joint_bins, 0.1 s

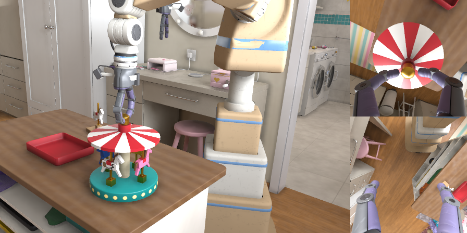R joints 127 23 -103 105 -84 33 80, 364 -186 1093, 0 0 -100, 0 100 0, 126, tips 0 -74 146, 0 74 147. L joints 118 68 -135 91 -70 9 -160, 343 523 902, 0 0 -100, -3 -100 0, 36, tips 0 27 130, 0 -26 131. Torso joints 519. Base. Camera 113 1317 1177, 11 -95 -30, -99 -13 5

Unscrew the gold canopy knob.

128 128 128 128 128 128 128 255 128 128 128 128 128 128 127 128 128 127 129 128 127 45 128 118 128 128 138 128 128 128 128 128
